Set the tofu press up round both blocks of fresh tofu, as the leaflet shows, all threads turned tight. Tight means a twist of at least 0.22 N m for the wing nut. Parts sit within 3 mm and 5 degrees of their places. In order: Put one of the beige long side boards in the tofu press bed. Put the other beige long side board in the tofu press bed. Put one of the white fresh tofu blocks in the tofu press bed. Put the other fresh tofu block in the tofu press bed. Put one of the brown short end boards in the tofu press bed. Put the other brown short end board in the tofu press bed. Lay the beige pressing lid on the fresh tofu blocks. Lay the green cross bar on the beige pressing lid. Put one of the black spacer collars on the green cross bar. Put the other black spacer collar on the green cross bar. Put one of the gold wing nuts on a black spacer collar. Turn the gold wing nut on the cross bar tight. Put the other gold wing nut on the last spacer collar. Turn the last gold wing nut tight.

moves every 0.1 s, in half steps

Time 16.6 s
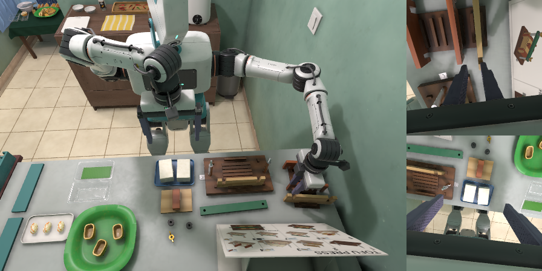C554 R482641351500600500400500490128e419591389 L594704340499600501499501400027e595633414

L589504478499504498500
L574502480499504498500
L555502486
L529500491
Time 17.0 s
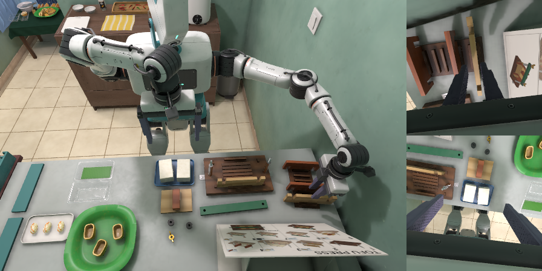C554 R481641351500600500400500491128e419591389 L610705336499600501496501400027e592636408

L509500496
hold
hold
L497516497499502498500
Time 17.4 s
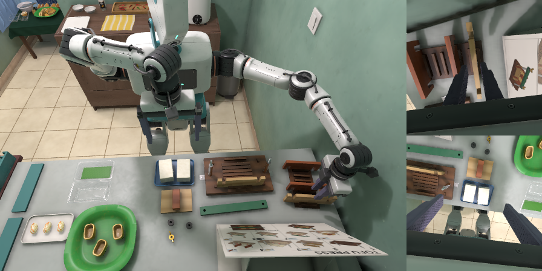C554 R481641351500600500400500491128e419591389 L611705336500600500496500400027e591636408

L494534496e501506502
L495544498e500508500
L497544499
L500540500
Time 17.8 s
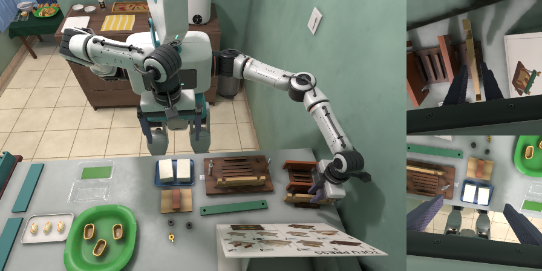C554 R481641351500600500400500490128e419591389 L611713335500600500495500400027e592638407

L500530500
L500516500
hold
hold
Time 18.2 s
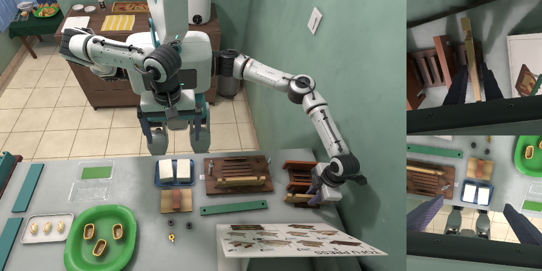C554 R481641351500600500400500491128e419591389 L610717335500600500495500400027e592640407

L500498500498500501473
hold
hold
L500500500
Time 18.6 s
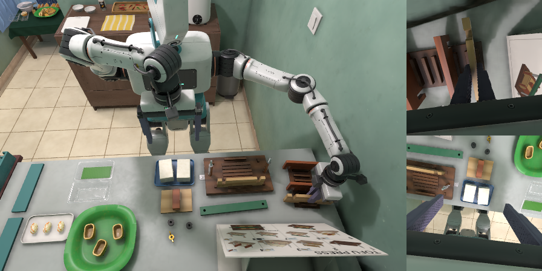C554 R481641351500600500400500491128e419591389 L611717335500600499495499400011e592640408

hold
hold
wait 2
L500474500
L500442500
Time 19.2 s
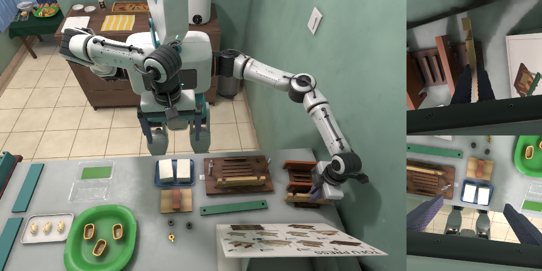C554 R482641351500600500400500491128e419591389 L611714335500600499495499400011e592639408

L496416502
L492406506502498499500
L476406515e501456517
L457416526500498500500e512456532
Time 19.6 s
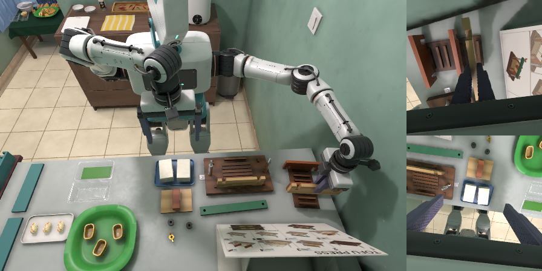C554 R482641351500600500400500491128e419591389 L607694337501600499496500400011e592631410

L437438541500496500500
L422460552
L415476555501496502500
L411486555
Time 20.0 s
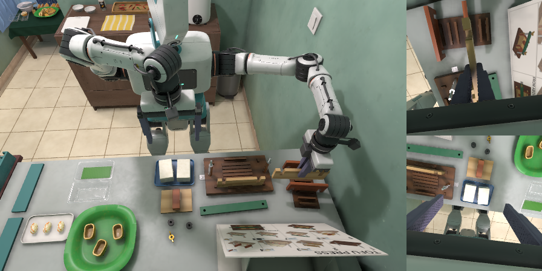C554 R482641351500600500400500490128e419591389 L590686348501600499499499400011e598627422

L411488555501496502500
L410490558e510494526
L410488558503498503500
L409488556503496503500
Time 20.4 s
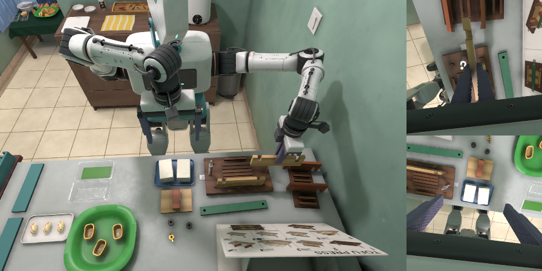C554 R481641351500600500400500490128e419590389 L571683360501600499501499400011e600627428

L411490555
L411490555501496502500
L409498556e496486500
L412510554501498502500e492486492
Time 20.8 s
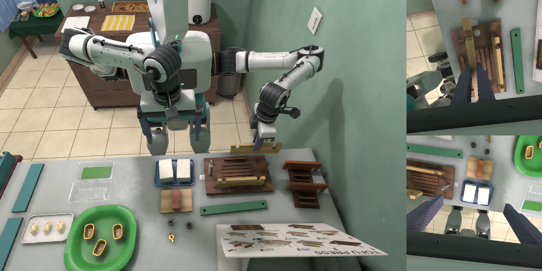C554 R481641351500600500400500491128e419591389 L552682372502600499504499400011e600625429

L426540546501496502500e492494488
L441568535
L465588520502498504500
L485592506502498504500
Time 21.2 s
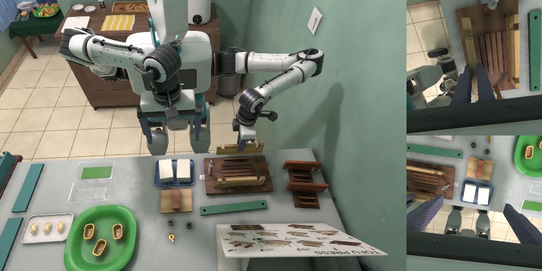C554 R481641351500600500400500490128e419591389 L541697379501600500506500400011e599626426

L496580502501496502500
L498560501
L500532500
hold
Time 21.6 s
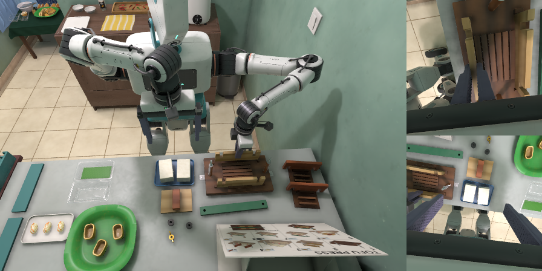C554 R482641351500600500400500490128e419591389 L541708379501600500507500400011e600630425

hold
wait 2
L499506498
L498512496
L498516496
